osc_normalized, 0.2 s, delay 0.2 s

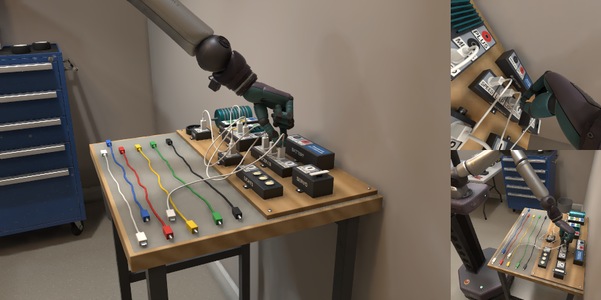R 714 -80 891, 3 -47 -88, 100 1 3, 0, tips 13 41 124, 17 54 126, 7 44 64, -10 41 57, -22 41 51. Base. Camera 265 -842 1190, 36 87 -34, 92 -39 -2

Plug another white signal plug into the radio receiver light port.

[-0.011, 0.002, -0.021, 0.000, -0.013, 0.004, 1.00, 0.000, 0.000, 0.000, 0.000, 0.000, 0.000, 0.000, 0.000, 0.000, 0.002, 0.010, -0.005, 0.000, 0.000, 0.000, 0.000, 0.000, 0.000]
